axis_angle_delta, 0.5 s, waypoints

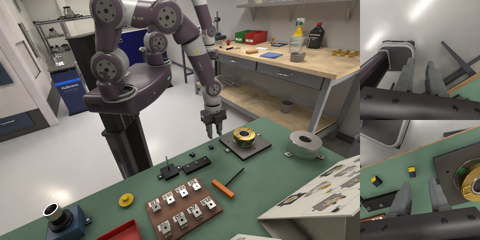R 386 -69 931, 4 0 -100, 80 60 3, 34. L 296 388 1059, 0 0 -100, 99 -17 0, 24. Base. Camera 475 -687 1420, -31 78 -54, 95 29 -12

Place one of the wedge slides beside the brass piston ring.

right position: -1.5 -0.7 -4.8; rotation: 0.20 0.51 -0.84 3.1
left position: 0.0 0.0 0.0; rotation: 0.97 -0.23 -0.01 0.1
